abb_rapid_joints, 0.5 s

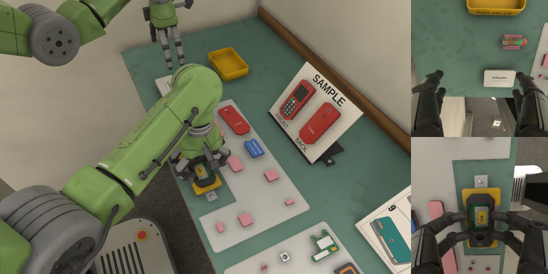R joints -34 -29 59 64 141 115 -4, 365 -7 23, 1 0 -100, -100 0 -1, 36, tips 18 -26 131, 18 27 131, -18 26 131, -18 -25 131. L joints 26 -22 62 67 52 -137 116, 418 365 106, 0 0 -100, 0 -100 0, 126, tips 18 74 147, 18 -74 147, -18 -74 147, -18 74 147. Torso joints 778. Base. Camera 234 -349 605, 24 57 -79, 91 -41 -1
T_ROB_R: MoveAbsJ [-34.1,-29.3,59.3,64.3,141.2,115.4,-4.2], vmax, fine, tool0;
T_ROB_R: g_MoveTo 36.3;
T_ROB_R: Set_thumb [18.4,-25.6,131.2];
T_ROB_R: Set_index [18.4,26.7,130.7];
T_ROB_R: Set_middle [-18.4,26.3,130.8];
T_ROB_R: Set_ring [-18.4,-25.4,131.0];
T_ROB_L: MoveAbsJ [26.3,-21.6,61.8,67.2,51.9,-137.2,115.6], vmax, fine, tool0;
T_ROB_L: g_MoveTo 126.1;
T_ROB_L: Set_thumb [18.4,74.0,146.6];
T_ROB_L: Set_index [18.4,-74.1,146.5];
T_ROB_L: Set_middle [-18.4,-74.1,146.5];
T_ROB_L: Set_ring [-18.4,74.1,146.5];
Set_torso [777.9];
Set_base [0.0,0.0,0.0];

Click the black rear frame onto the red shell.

T_ROB_R: MoveAbsJ [-34.7,-29.3,59.1,64.4,141.6,115.3,-3.8], vmax, fine, tool0;
T_ROB_R: g_MoveTo 21.2;
T_ROB_R: Set_thumb [18.4,-14.6,126.2];
T_ROB_R: Set_index [18.4,9.8,123.0];
T_ROB_R: Set_middle [-18.4,8.4,123.1];
T_ROB_R: Set_ring [-18.4,-7.4,122.2];
Set_base [-0.1,-0.1,0.0];
